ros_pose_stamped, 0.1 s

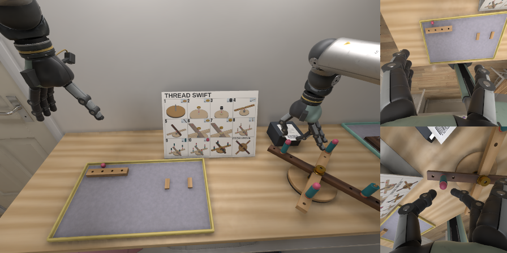R 658 -322 179, 0 1 -100, -49 -87 -1, 28, tips 0 -24 145, 23 100 132, 0 22 146, -23 98 133. L 470 366 355, 0 0 -100, 0 -100 0, 126, tips 0 76 145, 23 -74 147, 0 -74 147, -23 -74 147. Base. Camera 140 10 613, 77 9 -64, 11 -99 0
right_pose: {position: {x: 0.6583, y: -0.3225, z: 0.1789}, orientation: {x: -0.967, y: 0.253, z: -0.001, w: 0.003}}
right_gripper: {position: 0.0281}
right_thumb: {thumb_x: 0.0000, thumb_y: -0.0237, thumb_z: 0.1446}
right_index: {index_x: 0.0230, index_y: 0.0999, index_z: 0.1316}
right_middle: {middle_x: 0.0000, middle_y: 0.0221, middle_z: 0.1465}
right_ring: {ring_x: -0.0230, ring_y: 0.0983, ring_z: 0.1329}
left_pose: {position: {x: 0.4702, y: 0.3663, z: 0.3549}, orientation: {x: 1.000, y: 0.000, z: -0.001, w: 0.000}}
left_gripper: {position: 0.1261}
left_thumb: {thumb_x: 0.0000, thumb_y: 0.0757, thumb_z: 0.1449}
left_index: {index_x: 0.0230, index_y: -0.0741, index_z: 0.1465}
left_middle: {middle_x: 0.0000, middle_y: -0.0741, middle_z: 0.1465}
left_ring: {ring_x: -0.0230, ring_y: -0.0741, ring_z: 0.1465}
base: {forward: 0.0000, left: 0.0000, turn_left: 0.000}

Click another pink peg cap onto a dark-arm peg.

right_pose: {position: {x: 0.6589, y: -0.3233, z: 0.1712}, orientation: {x: -0.966, y: 0.257, z: 0.000, w: 0.003}}
right_gripper: {position: 0.0280}
right_thumb: {thumb_x: 0.0000, thumb_y: -0.0236, thumb_z: 0.1445}
right_index: {index_x: 0.0230, index_y: 0.1034, index_z: 0.1282}
right_middle: {middle_x: 0.0000, middle_y: 0.0220, middle_z: 0.1465}
right_ring: {ring_x: -0.0230, ring_y: 0.1025, ring_z: 0.1289}
left_pose: {position: {x: 0.4703, y: 0.3663, z: 0.3549}, orientation: {x: 1.000, y: 0.000, z: 0.000, w: 0.000}}
base: {forward: 0.0001, left: -0.0001, turn_left: 0.000}
